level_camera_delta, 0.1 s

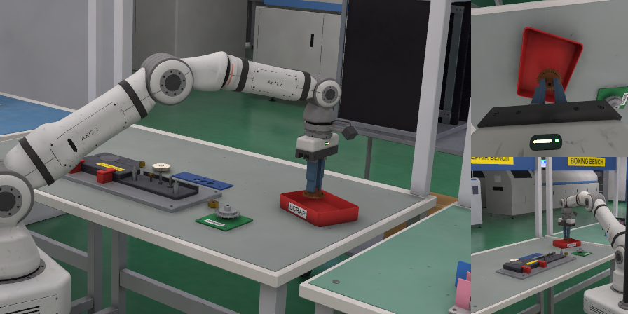R 208 522 1757, -1 100 0, -62 0 -78, 15. Camera 592, 1 25 97, 100 -5 0

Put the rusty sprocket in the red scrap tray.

R500503500500500500485
